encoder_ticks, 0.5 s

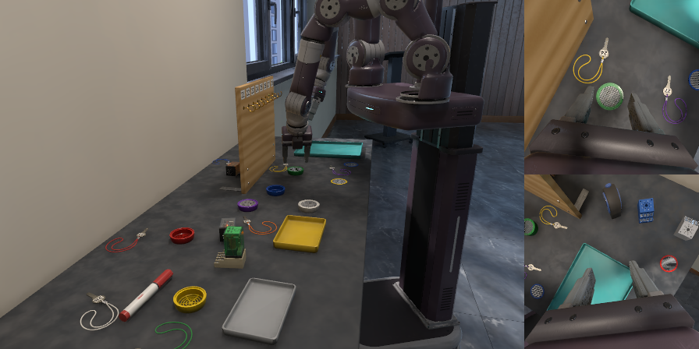R joints 73 2 54 113 -112 -27 -153, 221 -399 141, 41 11 -91, 24 -97 -1, 62. L joints -32 29 52 84 82 24 34, 338 -89 58, -6 -43 -90, -99 15 -1, 62. Torso joints 760. Base. Camera 620 1101 429, -13 -93 -33, -99 15 -4
2882,2066,2662,3334,774,1741,310,62,1687,2381,2637,3007,2980,2320,2434,62,760,0,0,2048

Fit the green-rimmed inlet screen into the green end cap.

2882,2066,2661,3333,774,1741,310,62,1838,2196,2597,3215,2907,2324,2484,62,760,0,0,2048
